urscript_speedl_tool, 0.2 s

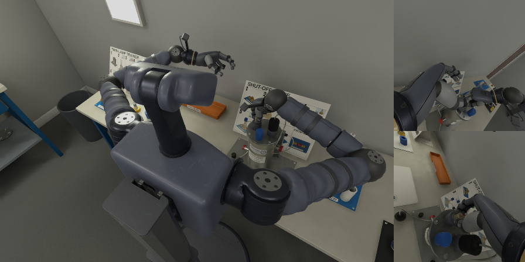R 174 729 680, 0 100 0, -12 0 99, 10, tips 16 39 124, 23 65 125, 6 65 125, -10 40 63, -21 39 57. L 56 554 813, 62 34 -70, -75 1 -66, 53, tips 15 -13 124, 24 -81 125, 7 -81 125, -10 -40 66, -22 -39 60. Base. Camera 1034, -9 75 66, 99 12 0

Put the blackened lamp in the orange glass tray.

speedl(in_tool([-0.001, 0.002, -0.053, 0.00, 0.00, -0.06]), a=5) # right
rq_move(255) # right
set_thumb([-0.002, -0.006, 0.000]) # right
set_index([0.000, 0.000, 0.000]) # right
set_middle([0.000, 0.005, 0.000]) # right
set_ring([0.000, 0.000, -0.007]) # right
set_little([0.002, 0.000, -0.006]) # right
speedl(in_tool([0.000, 0.000, 0.000, 0.00, 0.00, 0.00]), a=5) # left
rq_move(114) # left
set_thumb([0.000, 0.000, 0.000]) # left
set_index([0.000, 0.000, 0.000]) # left
set_middle([0.000, 0.000, 0.000]) # left
set_ring([0.000, 0.000, 0.000]) # left
set_little([0.000, 0.000, 0.000]) # left
set_base([0.000, 0.000, 0.00])
